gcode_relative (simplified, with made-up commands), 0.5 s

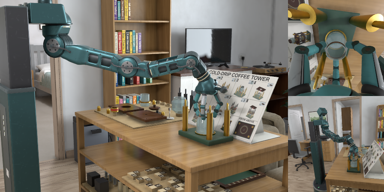R 557 -452 926, -1 1 -100, -91 41 1, 61, tips 0 -39 152, 33 19 153, -33 19 152. Base. Camera -456 -1562 1273, 53 83 -18, 84 -54 -1

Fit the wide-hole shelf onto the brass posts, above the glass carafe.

G91 G1 X-0.6 Y-0.9 Z4.8 A0.0 B0.0 C0.0 S70.4
M100 (thumb) 0.0 1.1 0.0
